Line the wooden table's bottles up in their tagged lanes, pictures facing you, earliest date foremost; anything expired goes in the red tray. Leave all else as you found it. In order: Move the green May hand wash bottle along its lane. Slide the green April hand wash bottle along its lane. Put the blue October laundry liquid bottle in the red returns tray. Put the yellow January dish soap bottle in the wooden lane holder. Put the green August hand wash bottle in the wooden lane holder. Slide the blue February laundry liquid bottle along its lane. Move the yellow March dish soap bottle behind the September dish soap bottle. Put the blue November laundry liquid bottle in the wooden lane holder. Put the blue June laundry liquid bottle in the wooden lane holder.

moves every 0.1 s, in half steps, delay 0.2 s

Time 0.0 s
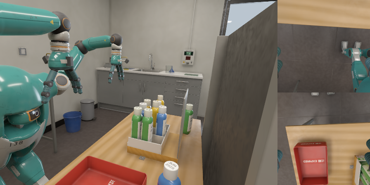C513 R434536385500600501535499594126t500425646i512574647m488574647e402492319 L467538491500600500466500406126t500575645i512426647m488426647e402492527

hold
R500494500e508506500 L500494500
R498482500e518514499 L498482500e507500512
R498466502500500498500e522508501 L498466500500500498500e513496521
R500454502e520496505 L500454500e513486519
R498446502498500498500e514486509 L498446502500500498500e513478515
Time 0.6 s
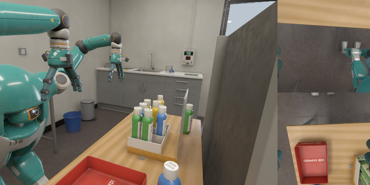C513 R434532385500600501535499594126t500425646i512574647m488574647e405493319 L467533491501600500466500406126t500575645i512426647m488426647e404491529

R498448500e508480508 L498450500e513476513
R498454500e502474506 L498456500e511474513
R500458500500500500500e498472506 L500456500500500500500e513474513
R500456502e496468508 L500454500e513476513
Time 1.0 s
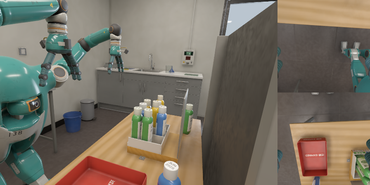C513 R434521385501600500535499594126t500425646i512574647m488574647e407489321 L466522491502600500466501406126t500575645i512426647m488426647e406486532

R498460502e492470508 L500460500e513478511
R500464500e492474508 L500462500500500498500e511478511
R502462500e489474509 L500460502e494452502
R502468500e487478511 L500468500500500502500e473420487
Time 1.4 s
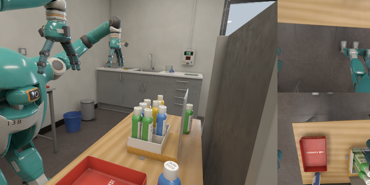C513 R433511385502600500535499594126t500425646i512574647m488574647e406482322 L466513491502600500466501406126t500575645i512426647m488426647e409481534

R504484498502500502500e487490509 L504486498500500504500e471410476
R506502496502500504500e498510506 L508502496502500504500
R506508498e504514502 L506508498
hold
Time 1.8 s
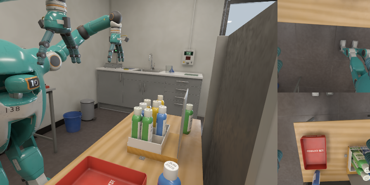C513 R434508385500600501535499594126t500425646i512574647m488574647e403479325 L467509491500600501466501406126t500575645i512426647m488426647e404464530

hold
hold
hold
L500498500498500500500
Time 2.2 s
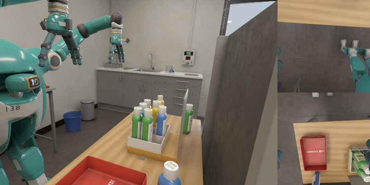C513 R435508385500600501535499594126t500425646i512574647m488574647e404481325 L467509491500600501466501406126t500575645i512426647m488426647e405465530

L504498502494502500500
R500498500 L506494506490506497500
L507492510486508495500e501528522
L509492511482512495500e501532524
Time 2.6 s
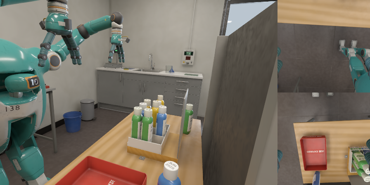C513 R435508385500600501535499594126t500425646i512574647m488574647e404481325 L468509491501600496464497407126t500575645i512426647m488426647e405467532

L512492507478516495500e507542526
L516492501476520493500e515552527
L518494495474522493500e521556521
L519496487474526493500e527556515
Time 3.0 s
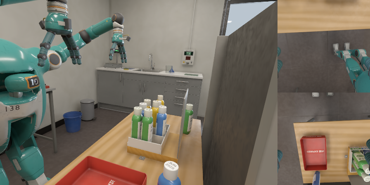C513 R434508385500600501535499594126t500425646i512574647m488574647e404481325 L471507492504597478451483414126t500575645i512426647m488426647e407476537

L521498477474528493500e534556508
L522496469476530491500e540552500
L520492465480530491500e542542492
L518494463482528493500e543534486
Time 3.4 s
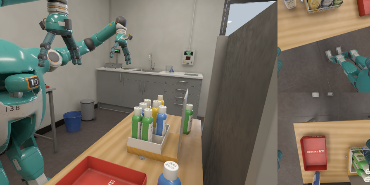C513 R435508385500600501535499594126t500425646i512574647m488574647e404481325 L475506487504592461435472429126t500575645i512426647m488426647e414488539

L516492465486524493500e535528486
L512496469490518493500e531520486
L507492476492514494500e521512489
L503496486496508498500e512506493
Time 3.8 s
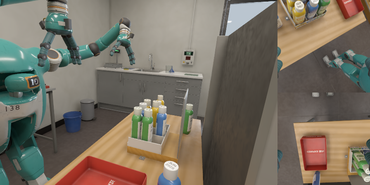C513 R435508385500600501535499594126t500425646i512574647m488574647e404481325 L478505480500587451422469445126t500575645i512426647m488426647e422495536

hold
hold
L500500500
hold
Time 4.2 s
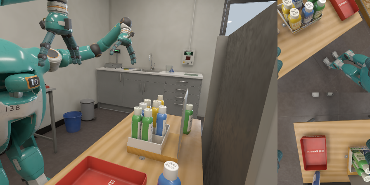C513 R434508385500600501535499594126t500425646i512574647m488574647e404481325 L479504478499586449420469449126t500575645i512426647m488426647e424495535

R500498498500502500500 L500500498
R501490484502514504500e489486489 L497494484498494496500
R504482464505530510500e473472475 L492484466500486492500
R505470438511552519500e452454459 L485470439503476488500
R509458414517572523500e433438450 L480462417503468484500
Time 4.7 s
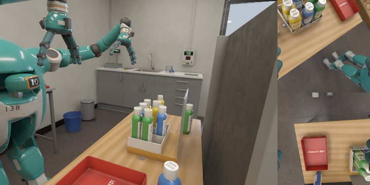C513 R435506381496600503546499589126t500425646i512574647m488574647e401478322 L478503474504586449422471445126t500575645i512426647m488426647e423495535

R509450400523584523500e427454442 L477456403503464480500
R510448396529588520500e435488436 L477454399505462480500
R510448394531588514500e433502434 L480452395507460480500
R508450394534588510500 L480452395507460480500
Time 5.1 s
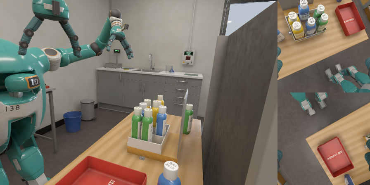C513 R437495361488596526588499547126t500425646i512574647m488574647e387469309 L474494454528586457436484425126t500575645i512426647m488426647e431492529

R503450400534584506500 L477452399507464482500e553438403
R501454410530578502500 L479458409507466484500e529420407
R502464432522560497500 L484466433507474486500e512430427
R502478456514540497500 L490476457504484492500e503452452
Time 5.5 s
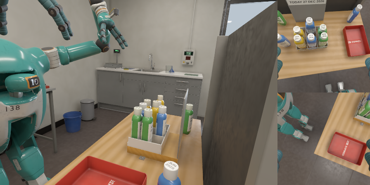C513 R438484340508586551599500484126t500425646i512574647m488574647e370471296 L471484432549583474458496409126t500575645i512426647m488426647e443479508

R503492480508520498500e481512485 L497490480502492496500e499474474
hold
L500500500498500500500
L500498502
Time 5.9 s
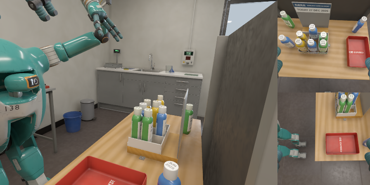C513 R439481333520582555594501466126t500425646i512574647m488574647e365473293 L470481426554582480465501406126t500575645i512426647m488426647e443473501

hold
hold
B501501500
B503504500
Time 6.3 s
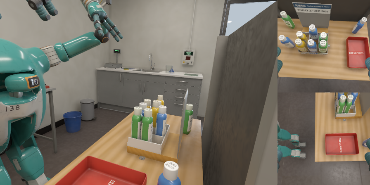C513 R439481334520582554594500466126t500425646i512574647m488574647e365473293 L470481426554581480465500406126t500575645i512426647m488426647e443473501

B506508500
B509513500
R504500502 B512518500
B515522500
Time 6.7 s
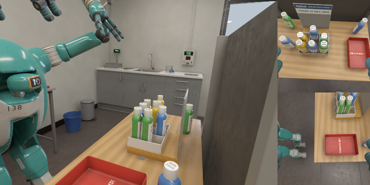C513 R442481336520582554594500466126t500425646i512574647m488574647e368473295 L473481428554581480465500406126t500575645i512426647m488426647e447473503

B518525501
B520528501
B521530500
B523533500
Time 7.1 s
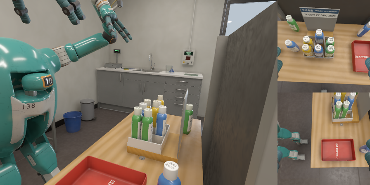C513 R453481343520582554594500466126t500425646i512574647m488574647e379473303 L484481436554581480465500406126t500575645i512426647m488426647e457473511

B525535501
B525536501
B526537500
B526537500
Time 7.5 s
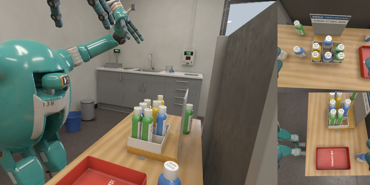C513 R471481356519582554594500466126t500425646i512574647m488574647e394473313 L501481449554582480466500406126t500575645i512426647m488426647e472473522

B526537500
B525536501
B524535501
B523533500
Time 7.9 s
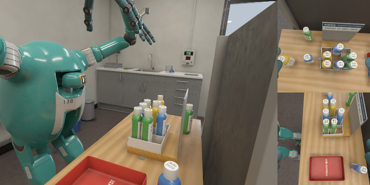C513 R487481367519582554594500466126t500425646i512574647m488574647e411473325 L517481460554582480466500406126t500575645i512426647m488426647e489473533

B522530500
B519527500
B517524501
B514520501
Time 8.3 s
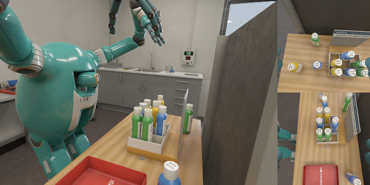C513 R499481375519582554594500466126t500425646i512574647m488574647e425473334 L529481468554582480466499406126t500575645i512426647m488426647e502473543

B512516500
B509512500
B506508500
B502504500
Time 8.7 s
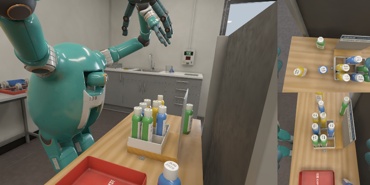C513 R507481381519582554594500467126t500425646i512574647m488574647e433473339 L537481474554582480466499406126t500575645i512426647m488426647e510473548

hold
hold
hold
hold
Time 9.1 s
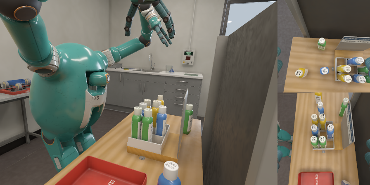C513 R507481381519582554594500467126t500425646i512574647m488574647e433473340 L537481474554581480466499406126t500575645i512426647m488426647e511473549

hold
hold
hold
hold
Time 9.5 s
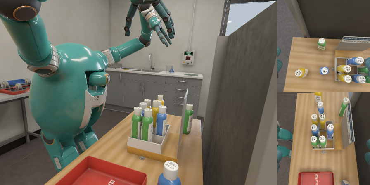C513 R507481381519582554594500467126t500425646i512574647m488574647e433473340 L538481474554582480466500406126t500575645i512426647m488426647e511473549

hold
E496506
E481527
E459558
E437588
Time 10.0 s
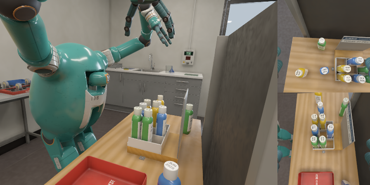C513 R507481381519582554594500467126t500425646i512574647m488574647e433473340 L538481474554582480466500406126t500575645i512426647m488426647e511473549

E426604
E429600
E446576
hold
